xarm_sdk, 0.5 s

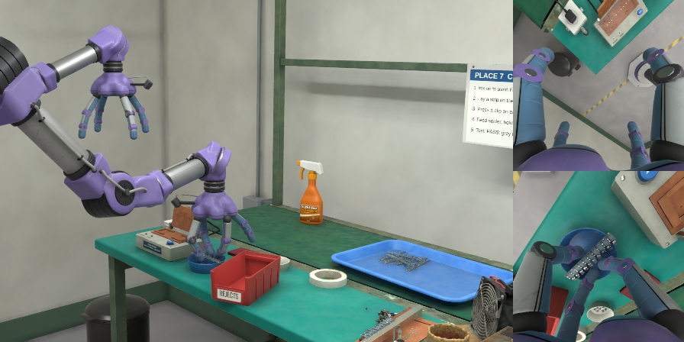R 663 -403 42, 0 0 -100, 92 -39 0, 170, tips 0 -49 179, 13 0 179, 0 140 161, -12 0 179. L 737 -8 358, 0 0 -100, -39 -92 0, 195, tips 0 110 179, 110 0 179, 0 -110 179, -110 0 179. Camera -902 -1277 616, 89 42 -19, 43 -90 1
right.set_servo_cartesian([663.3, -403.4, 42.0, 179.8, -0.1, 66.8])
right.set_gripper_position(738)
right.move_thumb(0.0, -49.4, 179.2)
right.move_index(12.5, -0.1, 179.1)
right.move_middle(0.0, 140.0, 160.5)
right.move_ring(-12.1, 0.2, 178.9)
left.set_servo_cartesian([737.4, -8.5, 358.3, -179.9, 0.0, -22.9])
left.set_gripper_position(850)
left.move_thumb(0.0, 109.8, 178.8)
left.move_index(109.9, 0.0, 178.8)
left.move_middle(0.0, -109.9, 178.8)
left.move_ring(-109.9, 0.0, 178.8)

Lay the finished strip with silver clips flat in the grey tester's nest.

right.set_servo_cartesian([663.2, -403.3, 42.2, 179.8, -0.1, 66.8])
right.set_gripper_position(683)
right.move_thumb(0.0, -36.2, 178.5)
right.move_index(12.4, -0.2, 179.1)
right.move_middle(0.0, 140.6, 160.8)
right.move_ring(-11.6, 0.4, 178.7)
left.set_servo_cartesian([737.5, -8.5, 358.2, -179.9, 0.0, -22.9])
